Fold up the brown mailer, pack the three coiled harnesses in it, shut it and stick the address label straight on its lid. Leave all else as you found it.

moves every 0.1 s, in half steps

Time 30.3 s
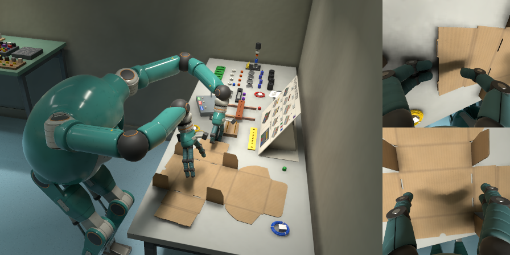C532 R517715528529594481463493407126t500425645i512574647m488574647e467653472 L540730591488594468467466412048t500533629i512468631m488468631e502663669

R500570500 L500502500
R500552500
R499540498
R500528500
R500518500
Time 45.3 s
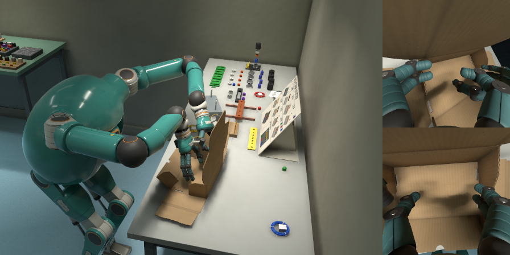C532 R515718529533593485464498407102t500440646i512560647m488559647e466657470 L534710547530566431437459434048t500533629i512468631m488468631e507664662

R492452488505498491500t500505500i500489500m500489500
R499464474502498490500t500504500i500488500m500488500
R506484460498500490500t500505500i500487498m500487496
R511498451496500491500t500507500i500488494m500488493 Lm500489502
R509506448495502494500t500508500i500487489m500487487
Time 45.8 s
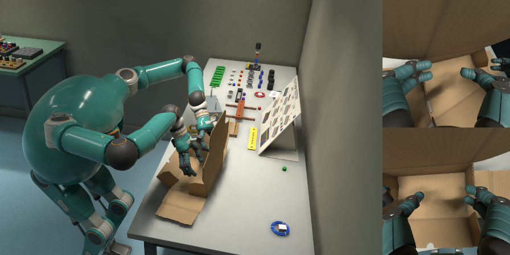C532 R515711521541590485465501406078t500447646i512543644m488542643e460654462 L534710547530566431437459434048t500533629i512468631m488468631e507664662

R505508447496502495500t500509498i500487486m500488487 Lm500490502
R502506446t500509495i500489489m500489491e470500468 L503514501
R498506448499500498500t500509492i500490494m500490496e465494466
R497506455499500498500t500510488i500491498m500494499e470496472
R499504468t500512488i500495500m500495500e479506479
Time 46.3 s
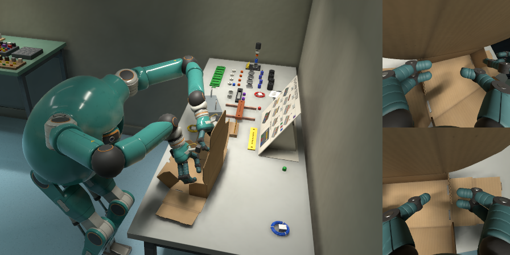C532 R515713507543588483464500407044t500464636i512524630m488525631e452654453 L534710547530566431437459434049t500533629i512468631m488466631e507664661

R501502482t500510492i500495500m500496500e489502490 Lm500492502
Rt500508496 Lm500493502
Rt500506499 L503516503m500494502
Rt500505500
R502500499t500504500 Lm500494503
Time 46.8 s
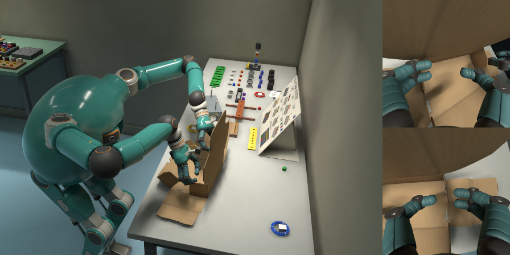C532 R515713505543589483464500407030t500474629i512521630m488522631e450654452 L534710547530566431437459434049t500533629i512468631m488466631e507664662

Rt500505499i500498499m500498499 Lm500495503
R504502500t500501500i500499500m500499500
R504502500t500503499i500497499m500497499
Rt500500501i500501500m500501500 Lm500495502
Rm500501500
Ri500502501 L502514499m500495502
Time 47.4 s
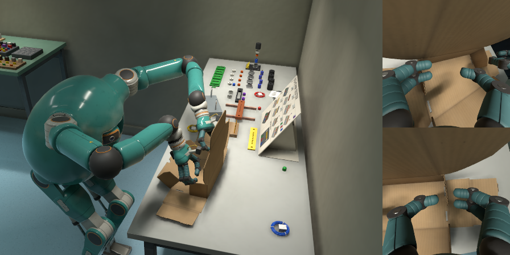C532 R516713505543589483464500407026t500478630i512521630m488521630e450654452 L534710547530566431437460434048t500533629i512468631m488467631e507664662

hold
R504506498500498500500
R508514499500496500500 Lm500496502
R510526498
R506538499501498502500
R502544499502500504500
